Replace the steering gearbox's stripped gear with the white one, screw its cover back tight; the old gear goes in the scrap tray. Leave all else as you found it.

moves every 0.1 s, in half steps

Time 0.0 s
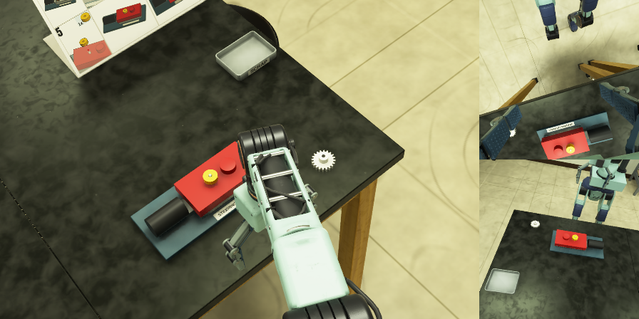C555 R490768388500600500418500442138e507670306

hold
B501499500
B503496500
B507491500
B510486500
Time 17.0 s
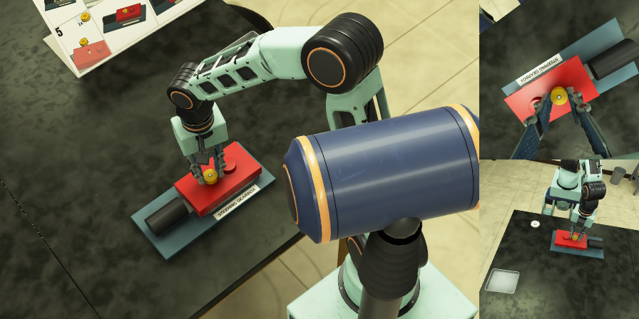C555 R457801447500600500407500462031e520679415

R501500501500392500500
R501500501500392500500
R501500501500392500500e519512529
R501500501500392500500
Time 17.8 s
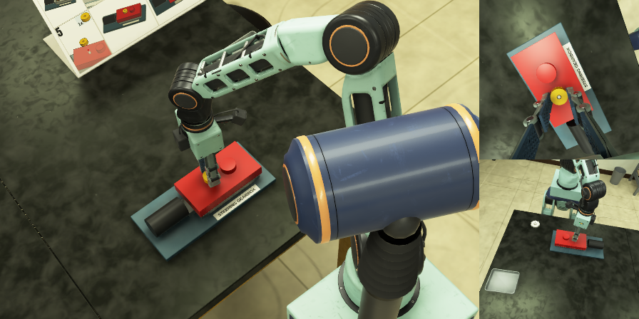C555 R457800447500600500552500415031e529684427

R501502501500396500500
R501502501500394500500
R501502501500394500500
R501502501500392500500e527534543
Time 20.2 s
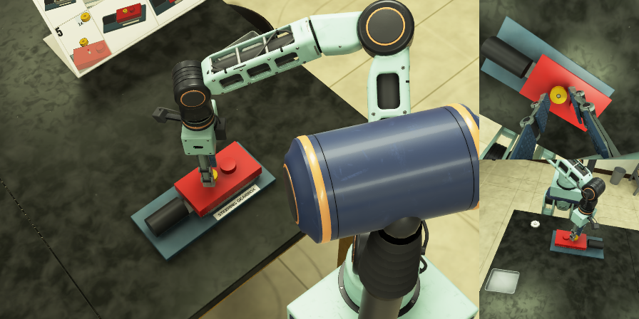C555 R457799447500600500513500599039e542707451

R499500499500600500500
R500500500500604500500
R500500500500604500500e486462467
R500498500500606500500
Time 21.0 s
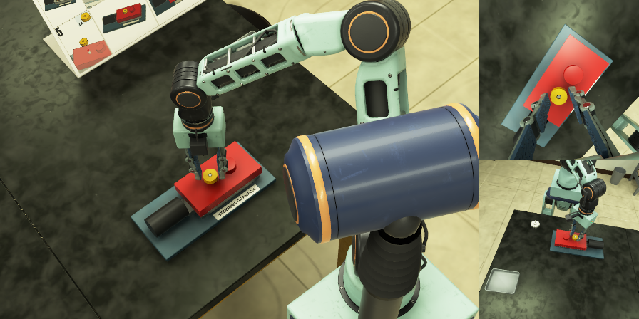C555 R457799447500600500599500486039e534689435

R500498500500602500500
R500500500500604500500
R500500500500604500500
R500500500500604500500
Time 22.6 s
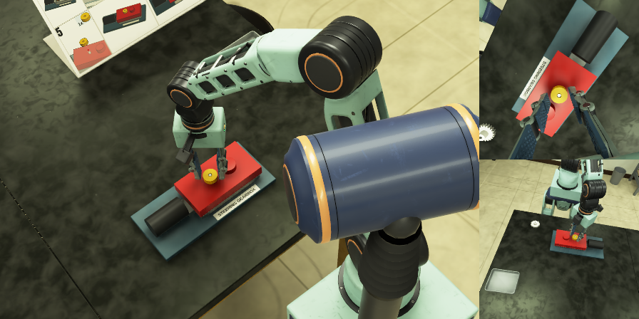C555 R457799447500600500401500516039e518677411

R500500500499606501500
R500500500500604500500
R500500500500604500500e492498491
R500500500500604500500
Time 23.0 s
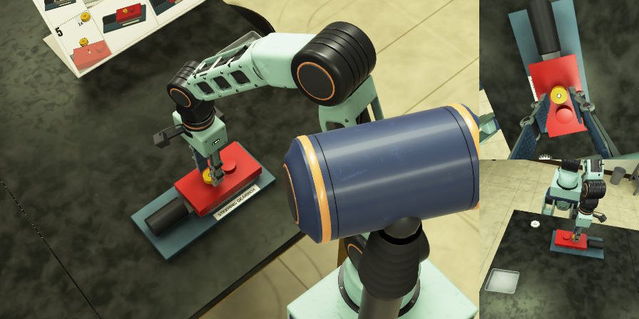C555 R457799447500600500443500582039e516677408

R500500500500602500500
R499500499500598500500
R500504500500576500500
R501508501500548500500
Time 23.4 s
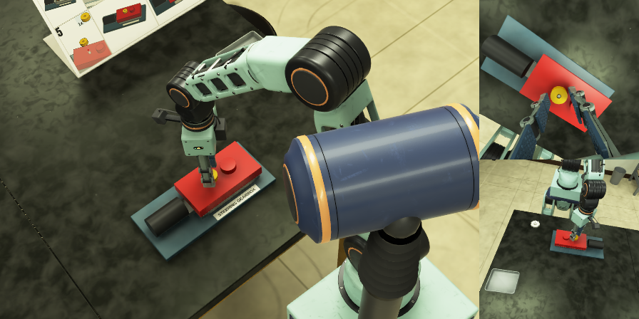C555 R457799447500600500509500600039e514676405

R500506500500524500500
hold
hold
R500500500500498500461
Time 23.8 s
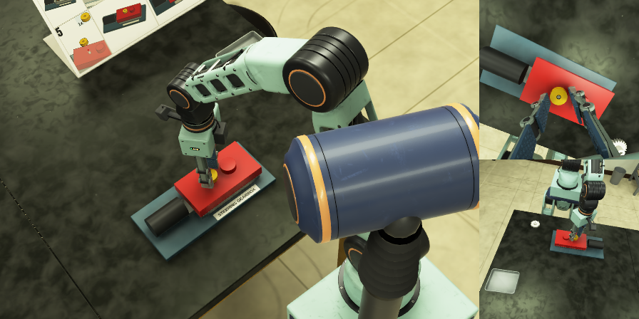C555 R457800447500600500520500598039e513677405

hold
hold
hold
hold
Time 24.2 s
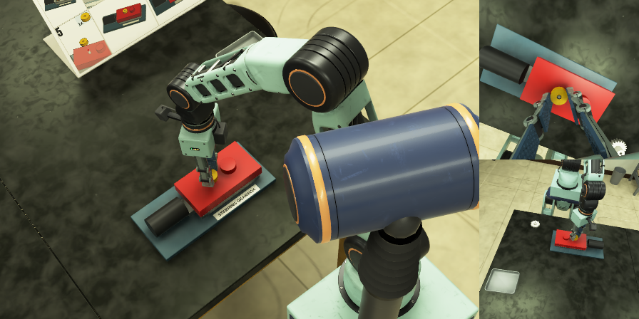C555 R457800447500600500519500598030e513677405

hold
R501500501500494500500
R501500501500456500500
R501500501500414500500
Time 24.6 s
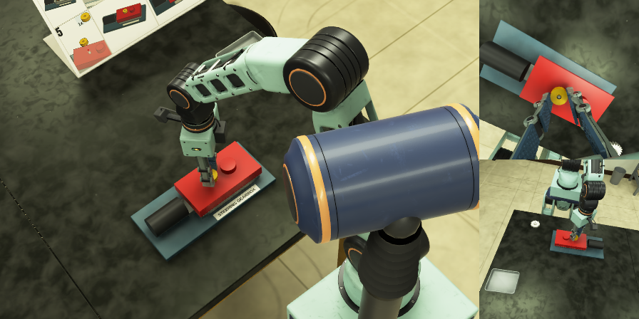C555 R457800447500600500505500600030e513677406

R501500501500396500500
R501500501500392500500e515504519
R501500501500392500500
R501500501500392500500
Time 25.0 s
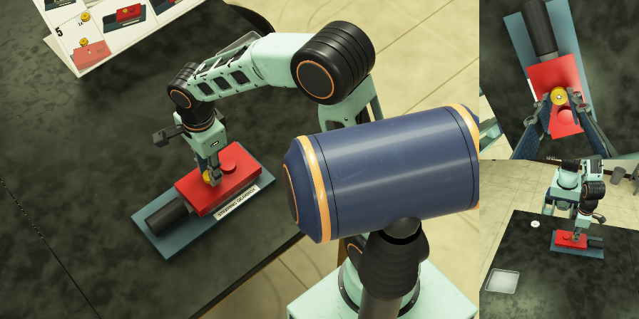C555 R457800447500600500433500574030e516677409

R501500501501392499500
R501500501501396499500
R501500501500394500500e516504520
R501500501500392500500
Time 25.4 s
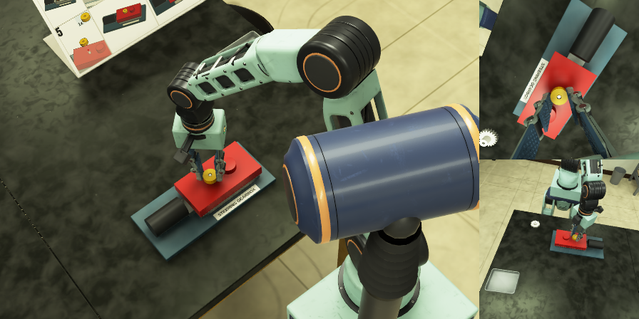C555 R457800447500600500401500512030e519678412

R501500501500392500500
R501500501500394500500
R501500501501392499500e518508525
R501500501500392500500
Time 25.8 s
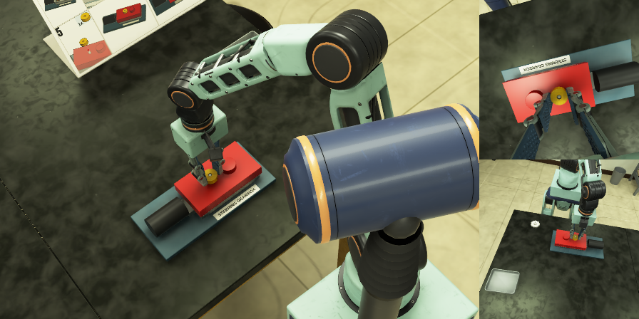C555 R457800447500600500430500428030e522679417

R501500501500394500500
R501500501503392500500
R501500501500394500500
R501500501500394500500e523516533
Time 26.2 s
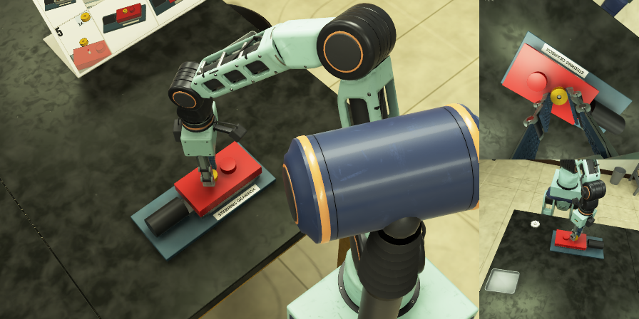C555 R457800447500600499503499400030e526682423

R501500501503394500500
R501500501500392500500
R501502501500392500500e524524538
R501502501501392501500
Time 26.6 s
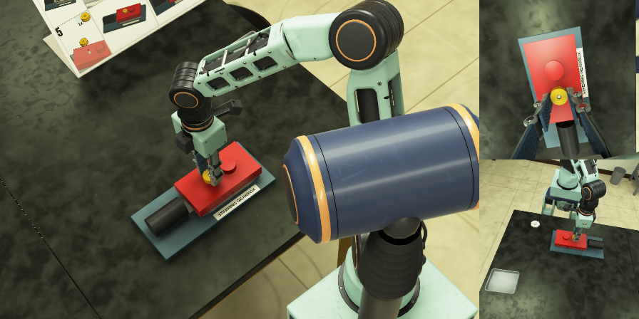C555 R457800447500600500575499434030e531686430

R501502501501394501500
R501502501501394501500e525532542
R501502501501392501500
R501502501500392500500
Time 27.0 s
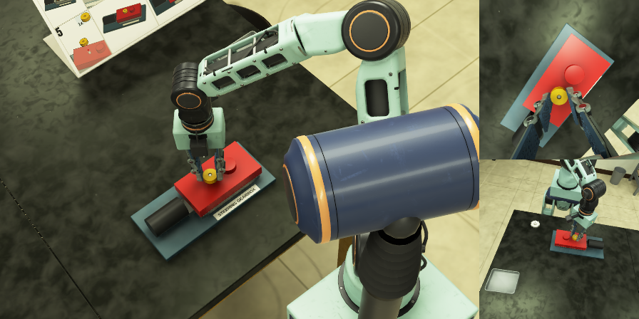C555 R457800447500600500600500498030e536693439

R501502501500392500500
R501502501500392500500
R501502501500394500500e518546540
R501502501500394500500
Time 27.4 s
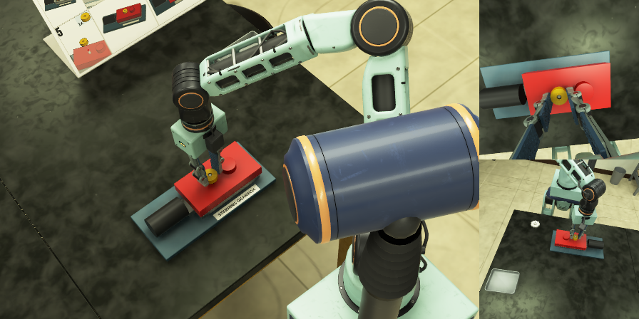C555 R457800447500600500562500578030e540701447

R501502501500394500500
R501502501500402500500
R501502501500436500500
hold
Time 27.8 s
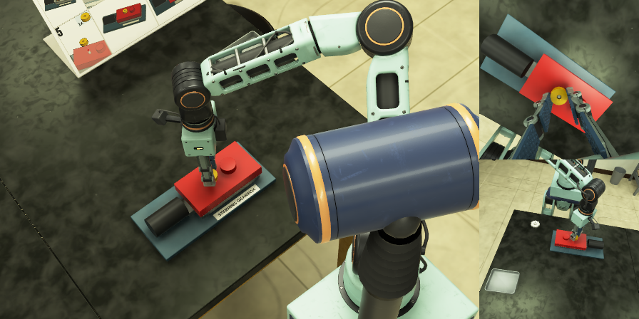C555 R457800447500600500500500600030e543709453

hold
hold
R501502501500500500514
R501502501500500500509
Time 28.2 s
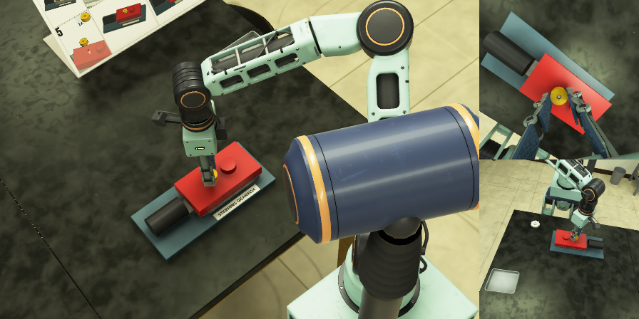C555 R457800447500600500499500600031e543709453

hold
hold
R499498499
R499494499
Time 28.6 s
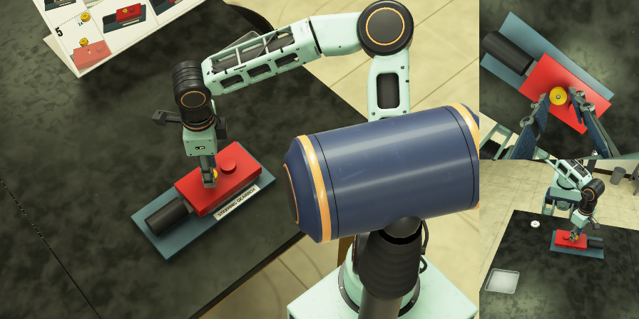C555 R457800447500600500499500600039e543709453

R499494499500524500500e500492494
R500496500500566500500
R500500500500596500500
R500500500500604500500
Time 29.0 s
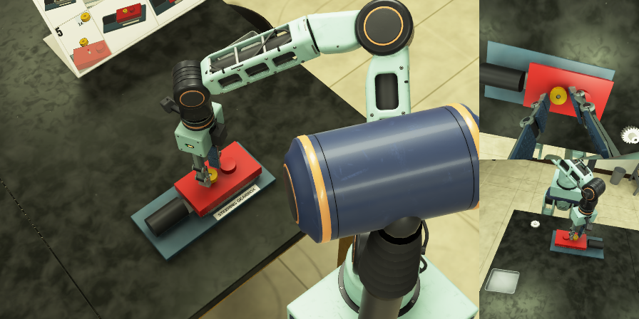C555 R457799447500600500549500587039e542704449

R500500500500604500500e487460468
R500500500500606500500
R499500499500606500500
R499498499500606500500
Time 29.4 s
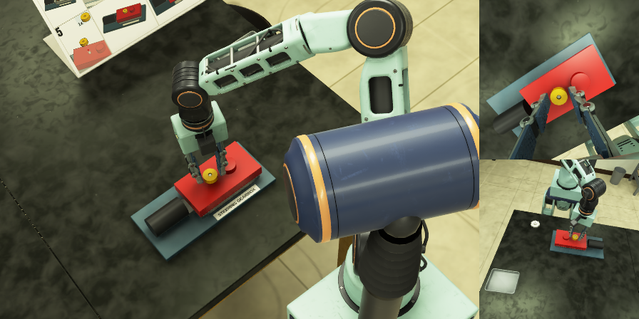C555 R457799447500600500597500526039e538695441

R500498500500604500500
R501500501500604500500e483470464
R500500500500604500500
R500500500500604500500
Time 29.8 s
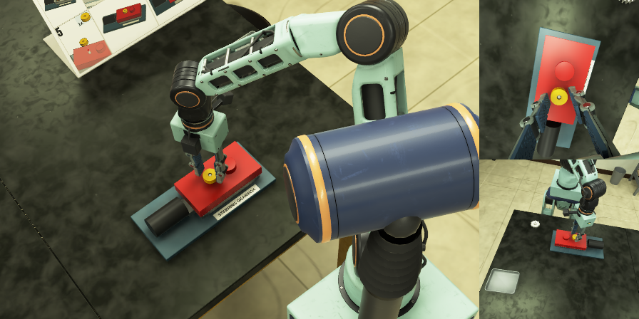C555 R457799447500600500586500450039e533688433

R500498500500604500500
R500500500500606500500
R500500500500606500500e481482468
R500500500500604500500
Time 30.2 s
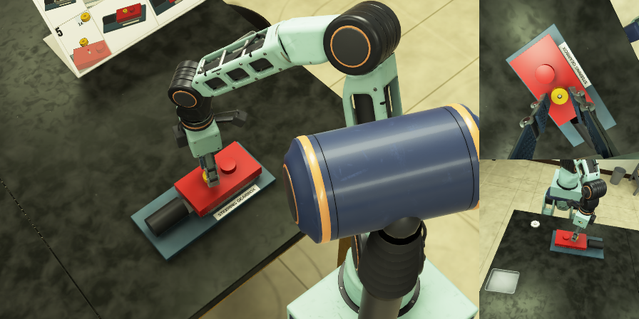C555 R457799447500600500524500403039e528683425

R500500500500602500500
R500498500500602500500
R500498500500606500500
R500500500500604500500
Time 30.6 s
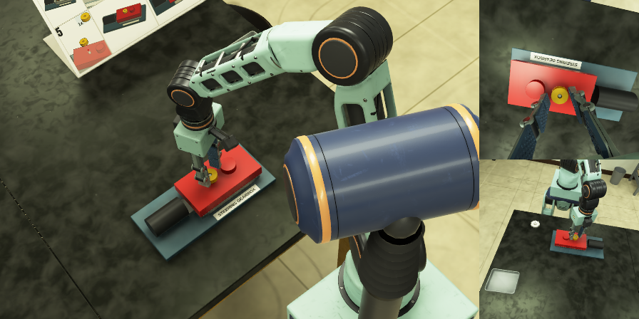C555 R457799447500600500447500415039e524680418

R500500500500604500500e488492481
R500500500500602500500
R501500499500604500500
R500500500500604500500
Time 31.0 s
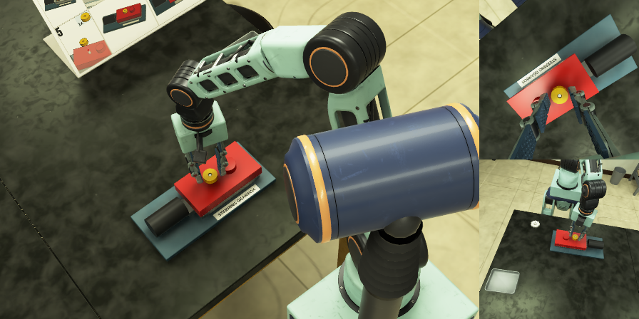C555 R457799447500600500403500478039e520678414

R500500500500604500500
R500500500501604501500
R500500500501602501500
R500500500500604500500e493498490
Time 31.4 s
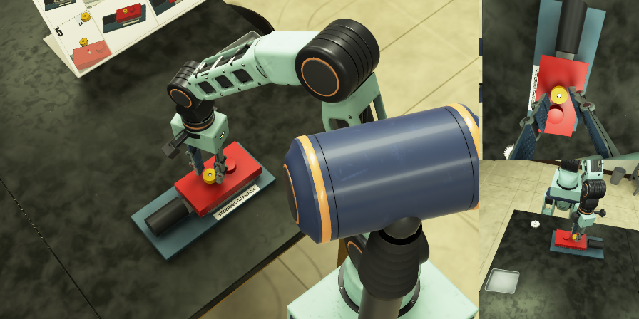C555 R457799447500600500415500553039e517677409

R500500500500604500500
R500500500500606500500
R499500499499606501500
R500500500499604501500
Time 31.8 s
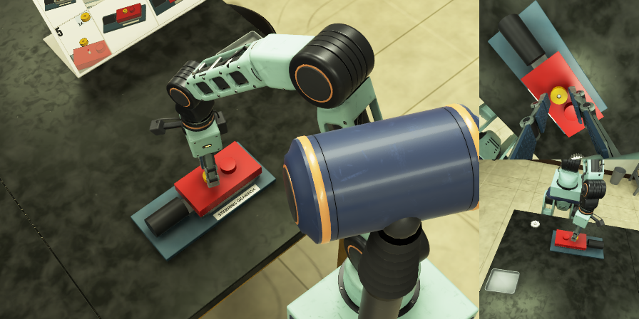C555 R457799447500600500480500598039e515677407

R501502501500588500500
R500504500500560500500
R500506500500534500500
R500504500500514500500
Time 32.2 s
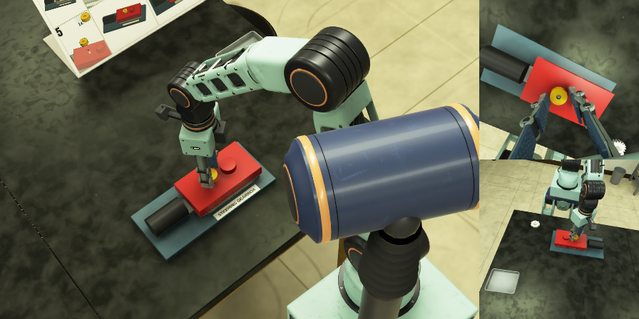C555 R457800447500600500518500598039e513677405

hold
hold
R500500500500498500461
hold
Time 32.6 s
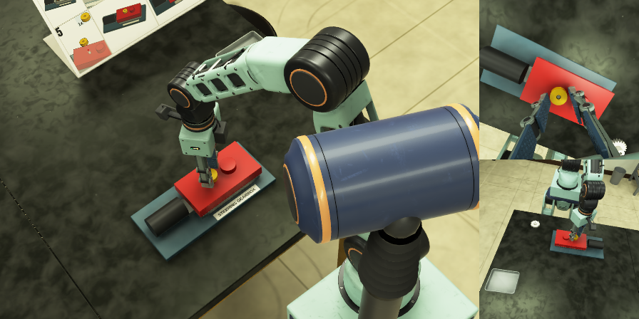C555 R457800447500600500519500598034e513677405

hold
hold
hold
hold
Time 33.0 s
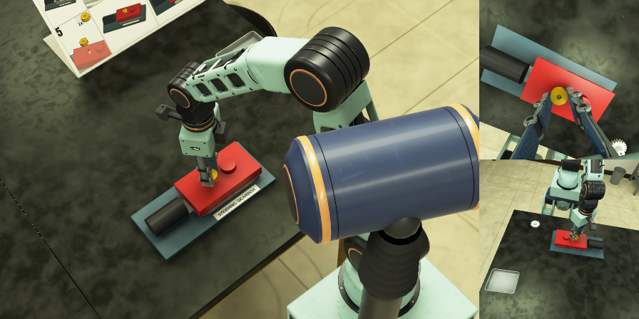C555 R457800447500600500519500598031e513677405

R501500501501478499500
R501500501501436499500
R501498501500406500500
R501498501501398499500e515502516
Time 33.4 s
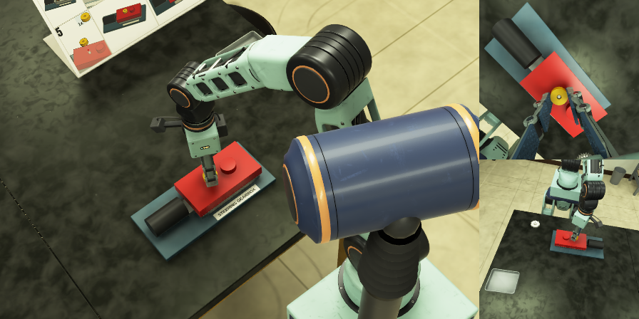C555 R457800447500600499479501598031e514677407

R500498500503396500500
R501498501501396501500
R501498501501396501500
R500498500501396501500
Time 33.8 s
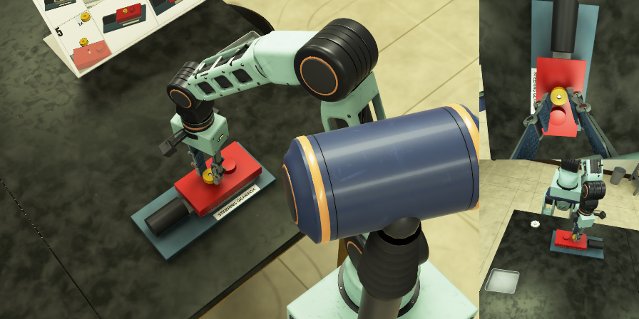C555 R457800447500600499411500545031e517678410

R500498500501398501500
R501498501501396501500
R501498501501396501500e518504519
R501496501501398501500
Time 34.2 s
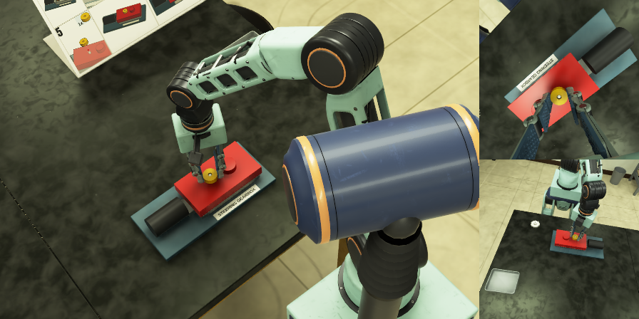C555 R457800447500600500405500469031e520678414

R501496501501398501500
R501496501500398500500
R501496501500398500500e520508525
R501496501500398500500
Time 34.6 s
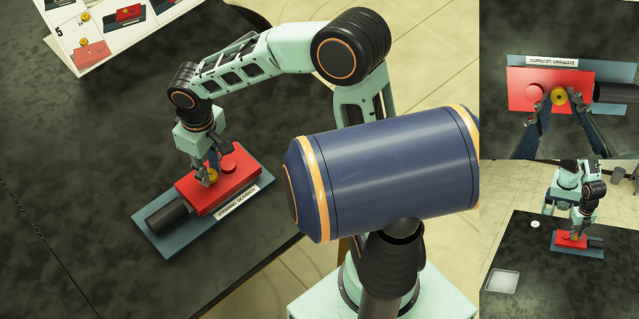C555 R457800447500600500454500411031e523680418

R501496501500396500500
R501496501500396500500
R501496501500396500500
R501496501500398500500e524516532
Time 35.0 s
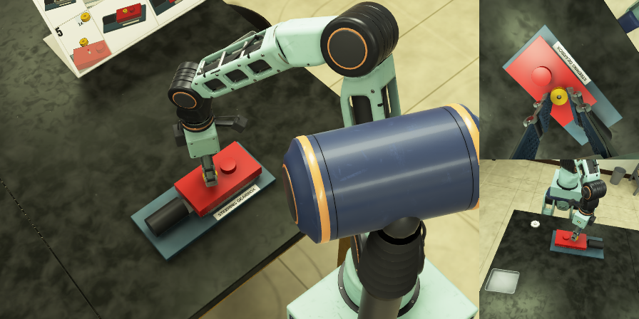C555 R457800447500600500530500405031e527682424

R501496501500396500500
R501494501500398500500
R501494501500396500500
R501494501500396500500e526528539
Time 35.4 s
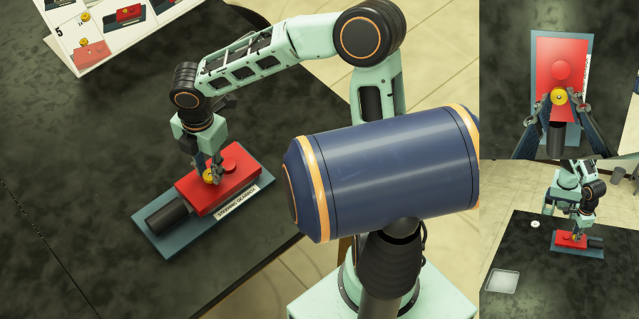C555 R457800447500600500589500454031e532687431

R501494501501396501500
R501494501500396500500
R500494503500398500500
R500494503501398501500e523536539
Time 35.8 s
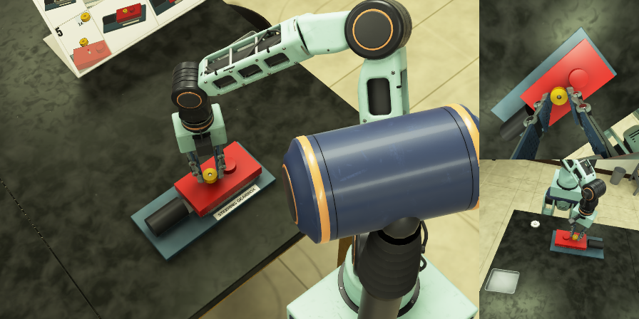C555 R457800447500600500595500530031e537694440

R500494503501398501500
R500494503500398500500
R500494503500398500500
R501494501500396500500e517544533
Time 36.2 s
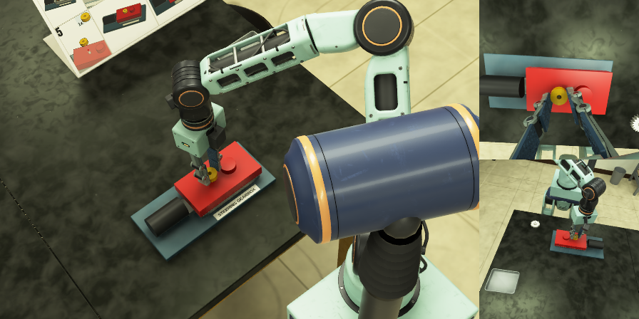C555 R457799447500600500555500583031e541702448

R500500500500420500500
R500500500500462500500
hold
hold
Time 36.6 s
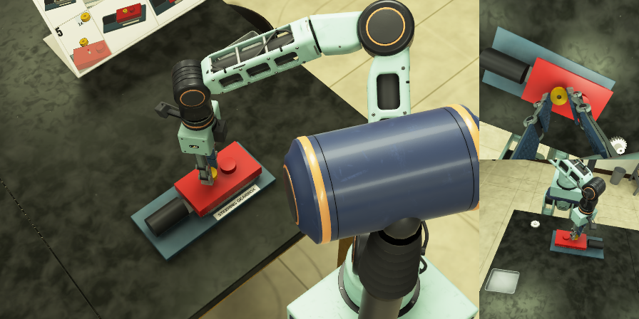C555 R457799447500600500521500598031e543707451

hold
R500494500500516500500
R500488500500532500500
R500482500500538500500
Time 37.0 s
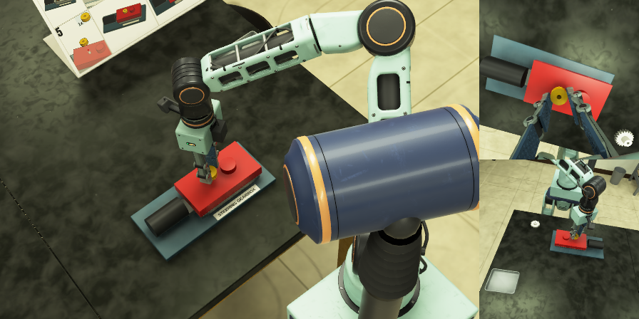C555 R457797447500600500535500594031e543705450

R501478499501538499500
R513478485501540499500
R525484465500538500500
R536490450499536501500e529466467
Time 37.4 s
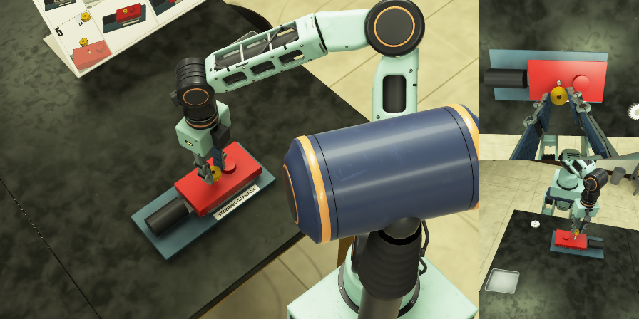C555 R461793443500600501560499580031e544698444

R543496443499538499500e531466463
R546504441499538499500
R543512443497536500500
R538526450497536500500
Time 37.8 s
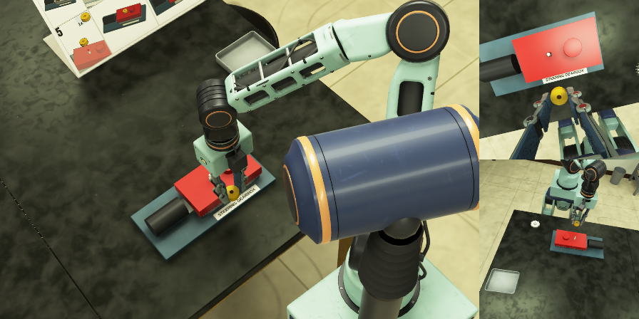C555 R470795430499600501580500559031e551690434

R534542457499536499500
R525556468499536499500
R516564476499538501500
R507560488499538501500
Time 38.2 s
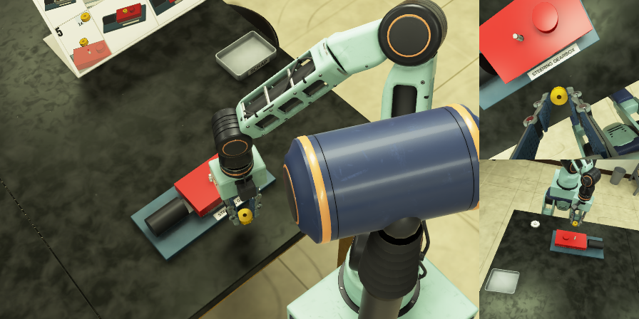C555 R475807424500600500594500534031e548686430

R503552494500534500500
R501540499500520500500
R500528500
R501518501
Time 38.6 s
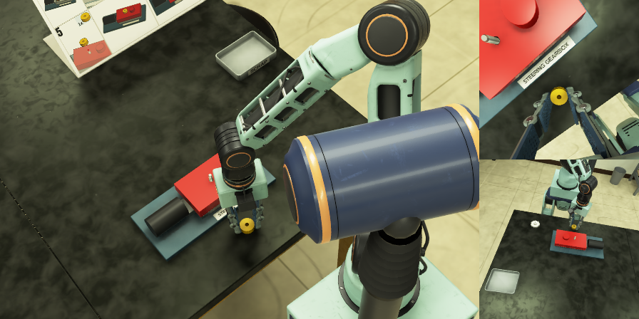C555 R476815423500600500597500522031e541686431

R500512500500500500515
hold
hold
hold
hold
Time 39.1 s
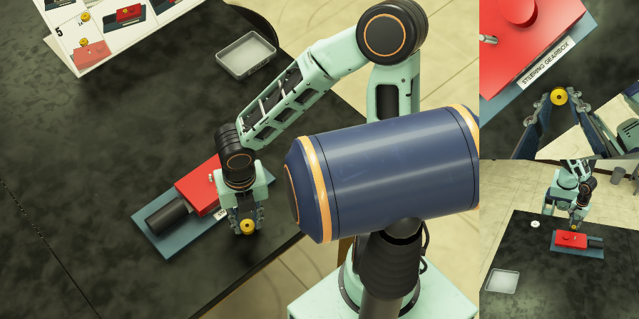C555 R476816423500600500598500522031e540687431

hold
hold
hold
hold
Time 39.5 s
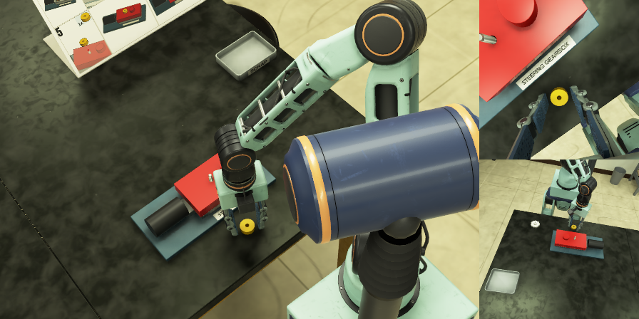C555 R475816424500600500598500522046e540687431

hold
R500480500500516500500
R500460500500532500506
R501454501500536500500
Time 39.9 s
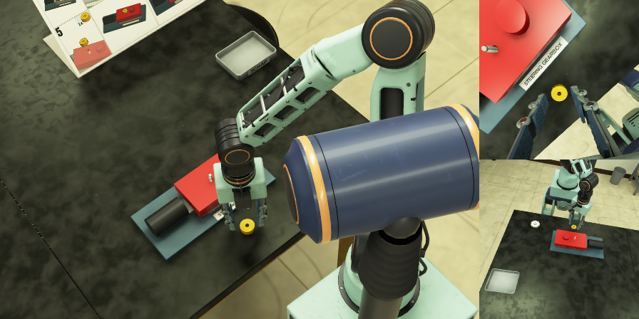C555 R475812423500600500599500510047e542684427

R500454503500536500500
R497446508500536500500
R497440514500536500500
R494442525499538499500
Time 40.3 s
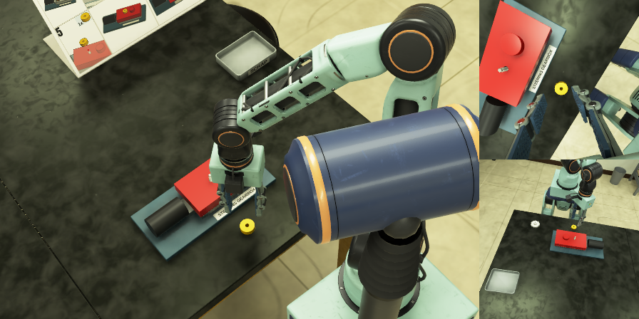C555 R475799426499600500598501479052e546679417

R489452538499538499500
R484470553500538500500
R484486562500536500500
R482496563500536500500
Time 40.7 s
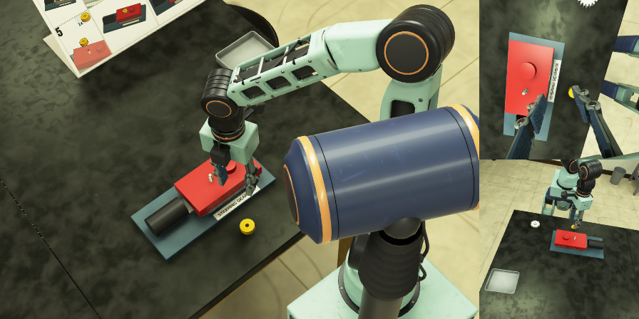C555 R472793437500600500588500453052e545678416

R481500564501538499500
R482502563501536499500
R482504563500536500500
R484512553501538501500
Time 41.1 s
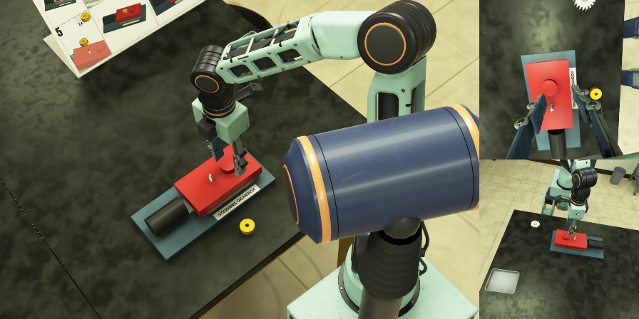C555 R468794451500600499571499430052e540681423

R487518539501534501500
R494512520503520500500
hold
R500500500
